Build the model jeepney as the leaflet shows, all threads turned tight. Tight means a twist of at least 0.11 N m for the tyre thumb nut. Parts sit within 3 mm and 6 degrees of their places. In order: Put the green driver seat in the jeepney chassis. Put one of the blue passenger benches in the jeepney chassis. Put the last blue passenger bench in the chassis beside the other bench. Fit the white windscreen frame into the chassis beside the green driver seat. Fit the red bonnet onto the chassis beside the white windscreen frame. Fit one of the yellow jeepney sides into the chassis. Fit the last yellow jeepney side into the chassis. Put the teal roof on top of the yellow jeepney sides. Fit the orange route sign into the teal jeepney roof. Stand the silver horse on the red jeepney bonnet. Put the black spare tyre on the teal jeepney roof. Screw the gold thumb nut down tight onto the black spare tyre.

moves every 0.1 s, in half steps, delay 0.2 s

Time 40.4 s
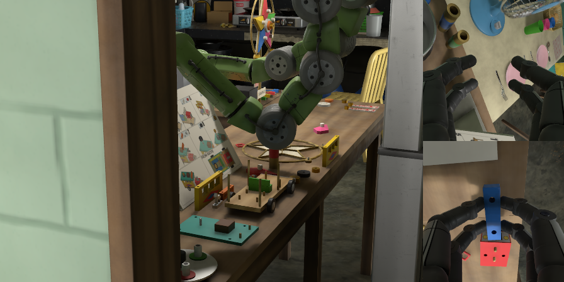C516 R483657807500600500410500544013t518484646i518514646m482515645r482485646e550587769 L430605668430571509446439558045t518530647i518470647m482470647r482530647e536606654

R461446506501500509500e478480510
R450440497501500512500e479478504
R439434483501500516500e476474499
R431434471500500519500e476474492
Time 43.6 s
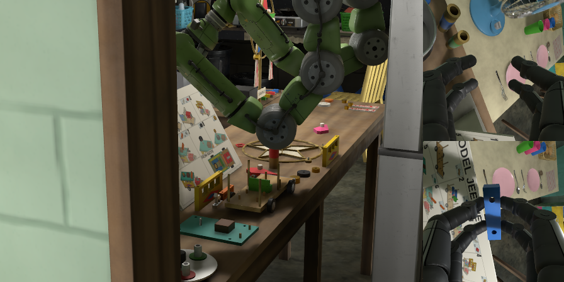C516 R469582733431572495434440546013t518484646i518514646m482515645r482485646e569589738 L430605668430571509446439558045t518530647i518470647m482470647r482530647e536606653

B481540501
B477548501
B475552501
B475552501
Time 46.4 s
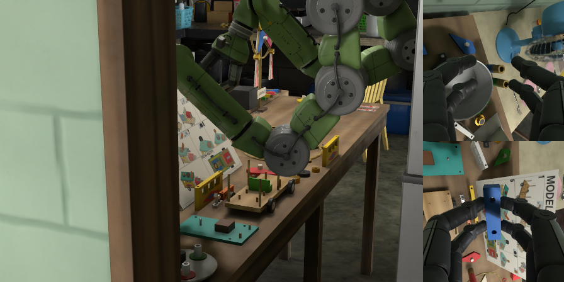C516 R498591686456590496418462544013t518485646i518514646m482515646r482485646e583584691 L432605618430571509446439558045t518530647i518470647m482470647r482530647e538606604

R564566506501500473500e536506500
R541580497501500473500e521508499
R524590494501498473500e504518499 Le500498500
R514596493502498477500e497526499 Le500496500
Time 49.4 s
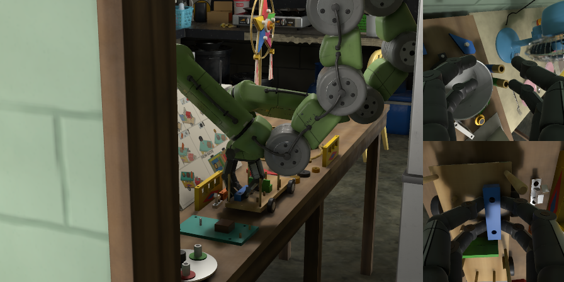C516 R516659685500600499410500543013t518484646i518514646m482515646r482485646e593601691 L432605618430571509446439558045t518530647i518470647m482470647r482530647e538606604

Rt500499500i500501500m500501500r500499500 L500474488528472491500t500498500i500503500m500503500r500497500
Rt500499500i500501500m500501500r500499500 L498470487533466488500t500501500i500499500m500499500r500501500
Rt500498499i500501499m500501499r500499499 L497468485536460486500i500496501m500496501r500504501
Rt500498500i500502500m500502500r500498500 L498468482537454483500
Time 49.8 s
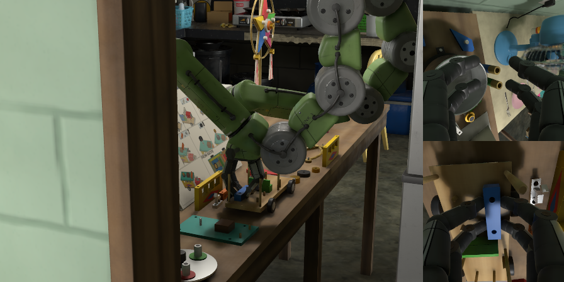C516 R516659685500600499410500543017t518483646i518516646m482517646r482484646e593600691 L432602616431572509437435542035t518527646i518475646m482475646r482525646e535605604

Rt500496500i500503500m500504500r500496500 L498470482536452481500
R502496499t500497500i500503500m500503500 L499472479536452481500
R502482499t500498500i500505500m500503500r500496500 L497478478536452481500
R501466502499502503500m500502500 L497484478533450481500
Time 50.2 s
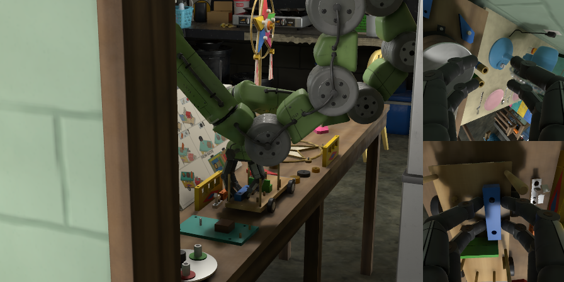C516 R516659685500600499410500543021t518480646i518518646m482519646r482482646e593601691 L431596612438578508422438499041t518529646i518472647m482472647r482528647e526600603

R502454503502504511500r500498500 L497492478533450481500
R505446504504508521500t500499501m500502501 L499498479531448482500
R505440508506510527500e545504504 L500504478530448483500e486488497
R503438515505512530500 L500510478528446484500
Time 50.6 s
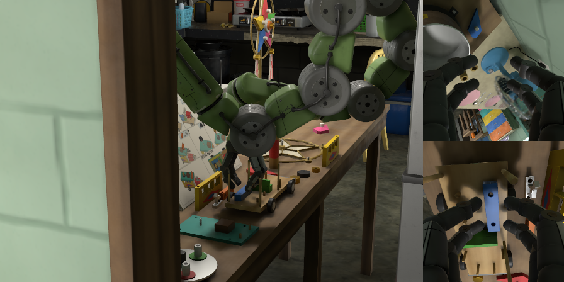C516 R516653685496600500411497545028t518478646i518522646m482522646r482478646e595599691 L430593607447584508423456454042t518529646i518472647m482472647r482528647e518594602

R501440523505514530500 L501518483527446487500
R499440532506514532500 L500526486527446490500
R498444537508514531500 L500534486526444492500
R497450543510514529500 L503542486524444494500
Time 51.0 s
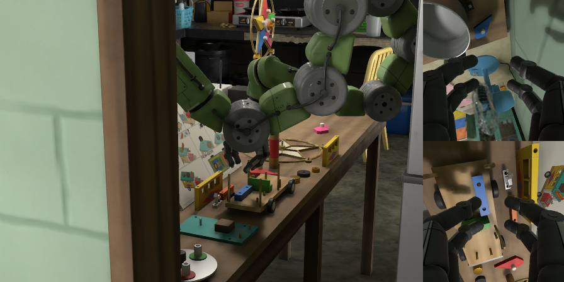C516 R516639688474597505418476552029t518477647i518522646m482523647r482477646e606599692 L430595603454589507446478419042t518529646i518472647m482472647r482528647e515592600

R496452548510514529500 L503550486523444492500
R495454554510514529500 L505558485524444489500
R492456560511514528500 L503568483523442487500
R492460565513516527500 L502576482519444485500
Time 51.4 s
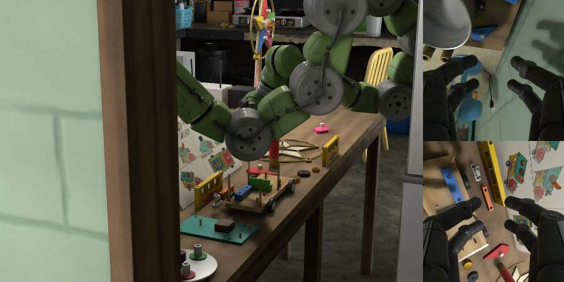C516 R514627698454588514432455558029t518477647i518522646m482523647r482477646e615599692 L430605600458590505484498401042t518529646i518472647m482472647r482528647e516597599

R491462570512518526500 L502584477516444480500
R488462577511518521500 L501588476515446478500
R485464584510518520500 L501590476512446475500
R486468588509518518500 L500590478510446475500
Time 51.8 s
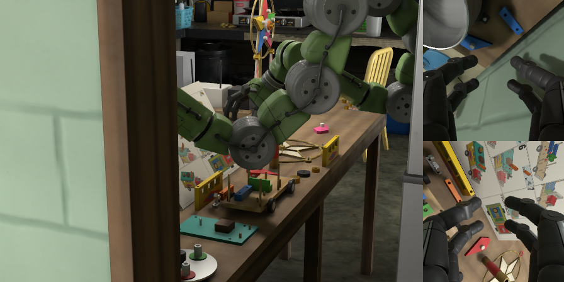C516 R511618713440575528450438560029t518477647i518522646m482523647r482477646e620600689 L430622595468595503528512405042t518529646i518472647m482472647r482528647e517601598

R486468593506520513500 L500586481506450477500
R486470595502520511500 L501580483505454478500
R484474596499518506500 L501568487502458482500
R484476599495518503500 L502558492500464486500
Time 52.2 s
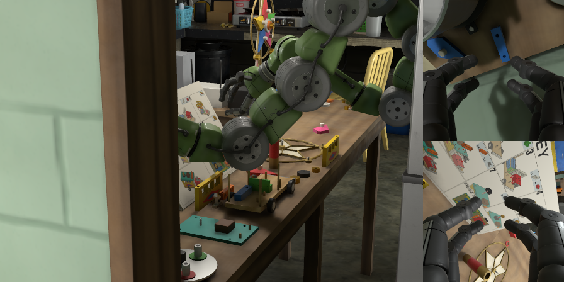C516 R507609735436565542469429563029t518477647i518522646m482523647r482477646e612602686 L430645590488599501568509428042t518529646i518472647m482472647r482528647e512600596

R482476600491518501500 L501544494500472488500
R484480599490516499500 L501532497500478493500
R487488590489514498500 L500516500501488497500
R490494576487512499500e442492550 Le497496499
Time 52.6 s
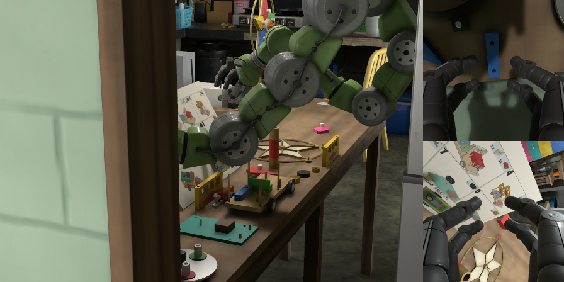C516 R503604757441566547479431570029t518477647i518522646m482523647r482477646e595601694 L430657588500600500585500447042t518529646i518472647m482472647r482528647e507597596

R493502555490510499500
R497508535493506500500
R499506517
R501500504500502500500
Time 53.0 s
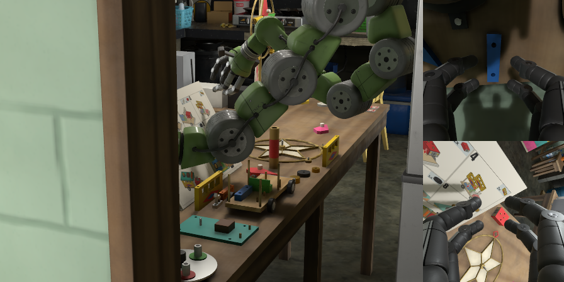C516 R500604772445570545484438577029t518477647i518522646m482523647r482477646e586599702 L430659588501600500587500450042t518529646i518472647m482472647r482528647e507597595

R502500499
R502500499500500500500
L503500501t500498500i500503500m500503500r500497500
L502512499t500496500i500505500m500505500r500495500
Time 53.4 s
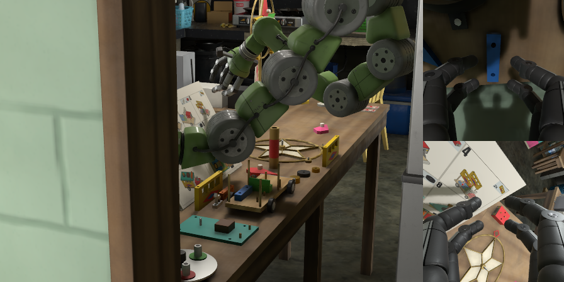C516 R500605773446571546485438577029t518477647i518522646m482523647r482477646e586599702 L430659588500600500587500450042t518529646i518472647m482472647r482528647e507597595

L501524497t500496500
L499526498498500501500t500496500i500505500m500505500r500495500
L502526499t500496500i500505500m500505500r500495500
L503520501t500496500i500505500m500505500r500495500
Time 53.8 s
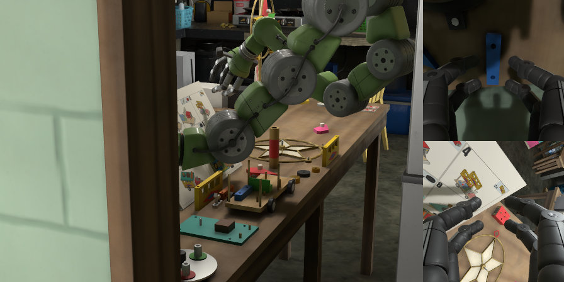C516 R500605773446571545485439577029t518477647i518522646m482523647r482477646e586599702 L430662587501600500587500450034t518525646i518476647m482476647r482524647e506596595

L503512501t500496500i500505500m500505500r500495500
Lt500496500i500505500m500505500r500495500
L502500499t500496500i500505500m500505500r500495500
Lt500496500i500505500m500505500r500495500
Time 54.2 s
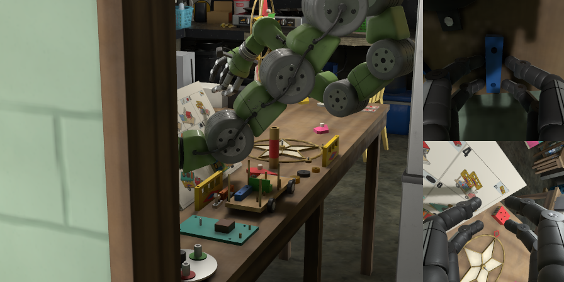C516 R500605773446571545485439577029t518477647i518522646m482523647r482477646e586599702 L430667587500600500587500450023t518521646i518481647m482481647r482519647e506596595

L503498501t500496500i500505500m500501500r500500499
Lt500496498i500507497m500507497r500492497
Lt500487495i500520491m500521491r500479491
Lt500479489i500531482m500532482r500467483
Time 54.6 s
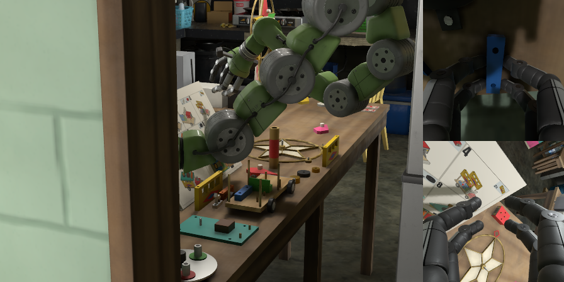C516 R500605773446571545485439577029t518477647i518522646m482523647r482477646e586599702 L430667587500600500587500450017t518518647i518484647m482483647r482517647e506596595

Lt500477488i500533480m500534480r500465480
L503490501i500533481m500534481r500466481
L503480501t500478489m500533481
L502468499
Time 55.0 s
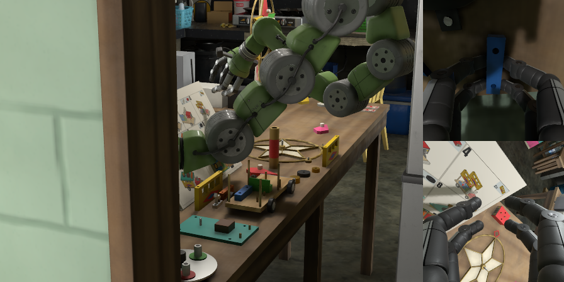C516 R500605773446571545485439577029t518477647i518522646m482523647r482477646e586599702 L430667587500600500587500450013t518516645i518486646m482485646r482515646e507597595

L500458500
L501460502
L503470501
L503482501
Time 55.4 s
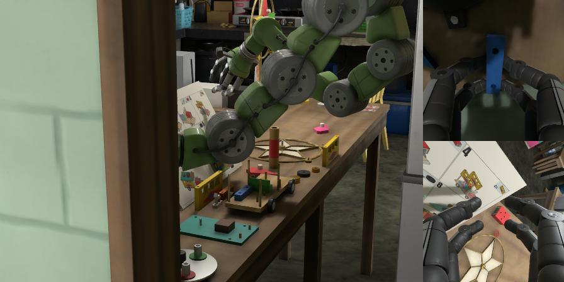C516 R500605773446571545485439577029t518477647i518522646m482523647r482477646e586599702 L430661587500600500587500450013t518516645i518486646m482485646r482515646e507596595

hold
hold
hold
L513482498499510503500
L529462500497520507500
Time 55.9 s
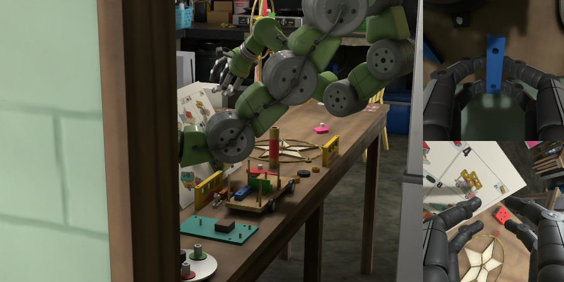C516 R500605773446571545485439577029t518477647i518522646m482523647r482477646e586599702 L430657588500600500587500450013t518516645i518486646m482485646r482515646e507596596

L541448504498526511500
L548440511497532514500
L553432523495540518500
L559426535493548519500
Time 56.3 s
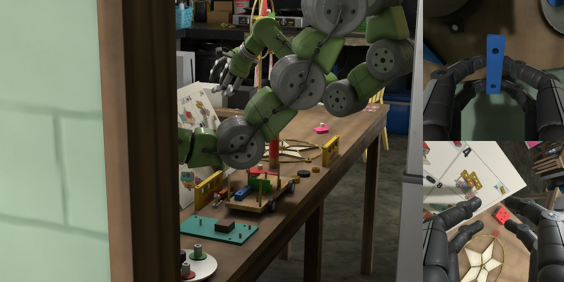C516 R500605773446571545485439577029t518477647i518522646m482523647r482477646e586599702 L435650588495600499579503439013t518516645i518486646m482485646r482515646e514601596

L562428548493552522500
L563438559491550523500
L563450571491552523500
L565462577491552523500
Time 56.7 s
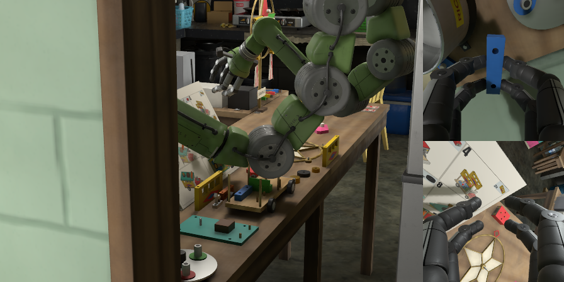C516 R500605773446571545485439577029t518477647i518522646m482523647r482477646e586599702 L446635595479598499553511416013t518516645i518486646m482485646r482515646e530606599

L565476582493552522500
L564490587494550520500
L565502589495550518500
L565508589497550517500
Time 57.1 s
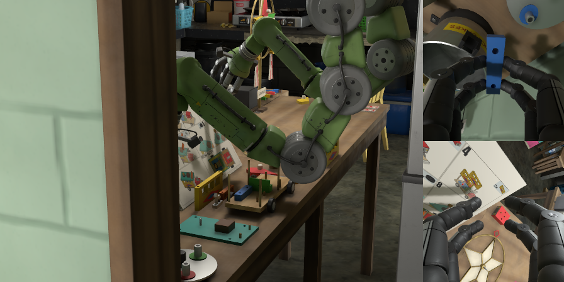C516 R500605773446571545485439577029t518477647i518522646m482523647r482477646e586599702 L460626612462592503515510402013t518516645i518486646m482485646r482515646e548610602

L565512592497550514500
L565516592498550511500
L565516592498550508500
L562512591497550507500
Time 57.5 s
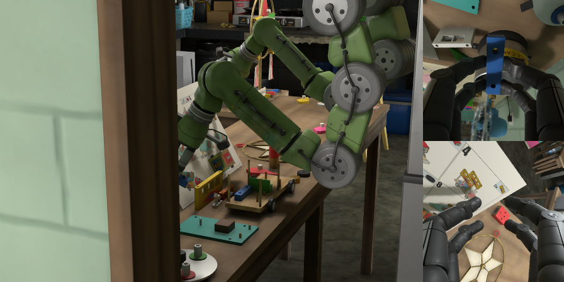C516 R500605773446571545485439577029t518477647i518522646m482523647r482477646e585599702 L474627632454587516477505403013t518516645i518486646m482485646r482515646e565612599

R502498499 L561506589495550503500e496506486
L563500588494550502500
L563494585490552499500
L563492581484554498500
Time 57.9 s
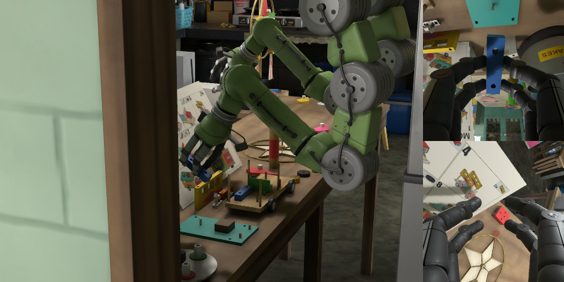C516 R500605773446571545485439577029t518477647i518522646m482523647r482477646e585600703 L489629655459586531439499421013t518516645i518486646m482485646r482515646e567612594

L562494577482556498500
L561500568479556497500
L561510556479554497500
L561522546476554496500
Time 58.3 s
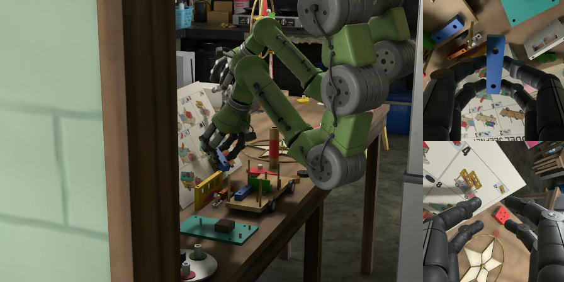C516 R500605773446571545485439577029t518477647i518522646m482523647r482477646e585600703 L503628673473590533412491453013t518516645i518486646m482485646r482515646e559612600

L560538533473556496500
L558554519473554496500
L553562508475550495500
L547564503475546495500
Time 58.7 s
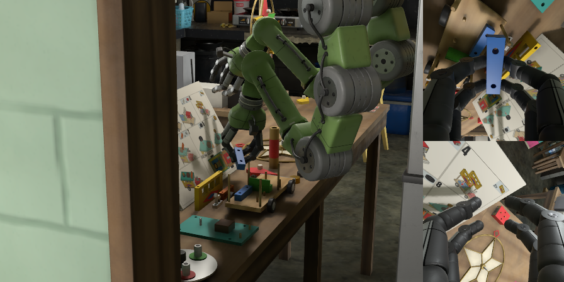C516 R500605774446571545485439577029t518477647i518522646m482523647r482477646e585600703 L515634681485596525401487489013t518516645i518486646m482485646r482515646e557610606

L539560498478538495500
L532550498481532493500
L522536500484524494500
L516526502487516494500
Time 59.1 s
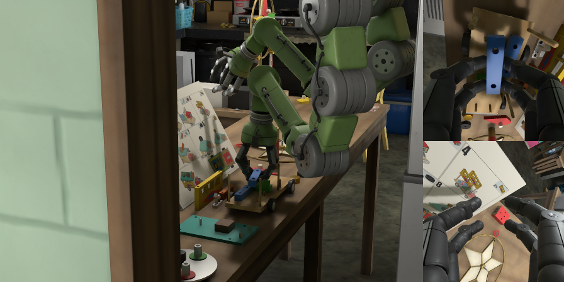C516 R500605774446571545485439577029t518477647i518522646m482523647r482477646e585600703 L527649682495600508404493528013t518516645i518486646m482485646r482515646e556610609

L508512502493508497500
hold
L501498497
L501500497500500500500
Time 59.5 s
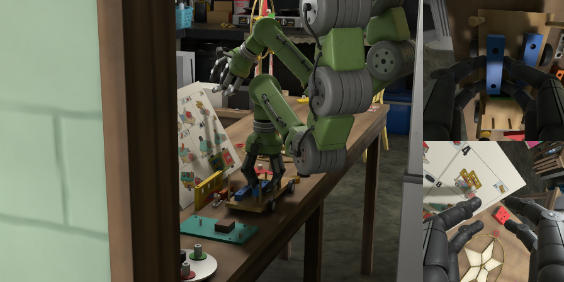C516 R500605774446571545485439577029t518477647i518522646m482523647r482477646e585600703 L529654683499600500408499539013t518516645i518486646m482485646r482515646e555610612

L501500497
hold
L501502497
L499508496501502497500
L499510496
L501512497
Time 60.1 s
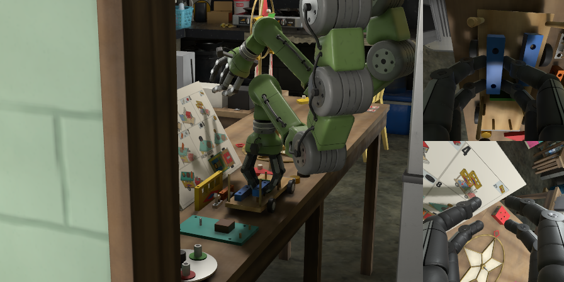C516 R500605774446571545485439577029t518477647i518522646m482523647r482477646e585600703 L529655682499600500408499539013t518516645i518486646m482485646r482515646e555610612

L501512497
L501514497
L502512499
L501508497
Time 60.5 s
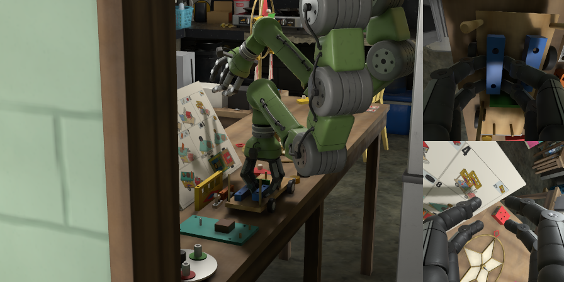C516 R500605774446571545485439577029t518477647i518522646m482523647r482477646e585600703 L529658682500600500408500540013t518516645i518486646m482485646r482515646e555611611

L501502497
hold
hold
hold
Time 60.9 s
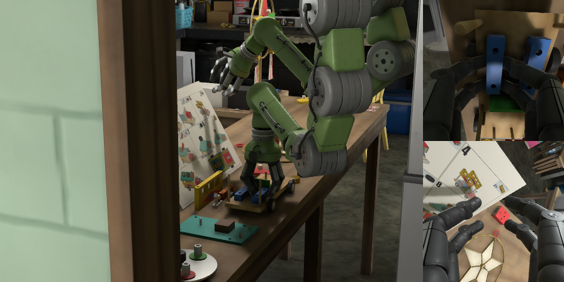C516 R500605774446571545485439577029t518477647i518522646m482523647r482477646e585600703 L529659682500600500408500539013t518516645i518486646m482485646r482515646e555611611

Lt500483492i500525487m500526487r500474487
L502500499500498500500t500494498i500509497m500509497r500490497
Lt500501500i500499500m500499500r500501500
Lt500501500i500499500m500499500r500501500
L501502497498502501500t500502500i500499500m500499500r500502500
Lt500502500i500498500m500498500r500502500
L501502497500500500500t500504500i500496500m500496500r500504500
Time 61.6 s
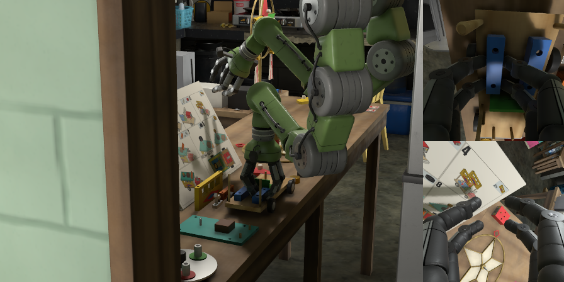C516 R500605774446571545485439577029t518477647i518522646m482523647r482477646e585600703 L529659682500600500408500539017t518518646i518484646m482483646r482517646e555611611

L501498497
L502486496t500501500i500496500m500496500r500504500
L501468497t500499500i500496500m500498500
L493450497506498506500t500499500i500497500m500498500r500502500
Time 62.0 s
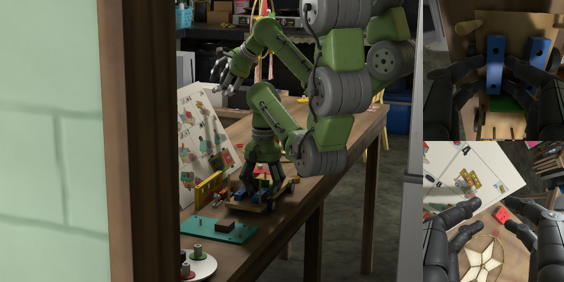C516 R500605774446571545485439577029t518477647i518522646m482523647r482477646e585600703 L529659682500600500408500539024t518522646i518482646m482480646r482520646e555611611

L485440495511494510500t500501500
L468434492513492513500t500502501i500498501
L451430487514492517500
L437436481511490521500m500499500
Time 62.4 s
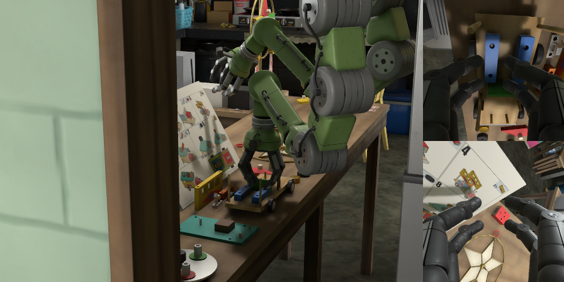C516 R500605774446571545485439577029t518477647i518522646m482523647r482477646e585600703 L526647682495600506407494536027t518521646i518478646m482478646r482522646e556609609

L430446477510488522500
L423462474504486521500
L416476471496484519500
L412486472491482515500
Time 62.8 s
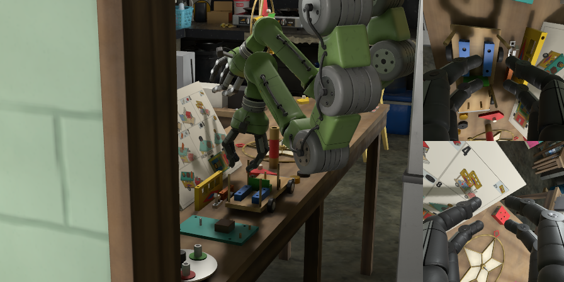C516 R500605774446571545485439577029t518477647i518522646m482523647r482477646e585600703 L514635678482597513407479529030t518523647i518477647m482477646r482522646e556608608

L411490477488482510500
L411500482482482505500
L414510485477484501500
L421522485476486496500
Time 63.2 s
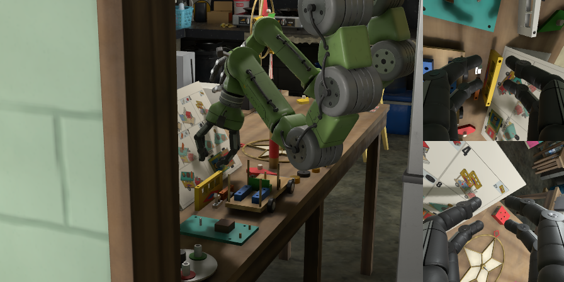C516 R500605773446571545485439577029t518477647i518522646m482523647r482477646e585600703 L491632672470595503406470517030t518523647i518477647m482477646r482522646e549605615

L428532485477486494500
L437536488478486493500
L446534490481490493500
L457526492487492494500
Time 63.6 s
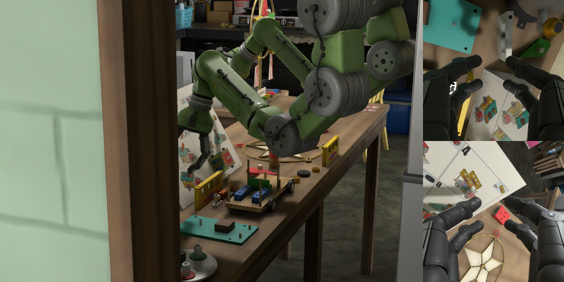C516 R500605774446571545485439577029t518477647i518522646m482523647r482477646e585600702 L474637668475595482404476511030t518523647i518477647m482477646r482522646e537601625

L468516495492494495500
L483506497496498498500
hold
hold
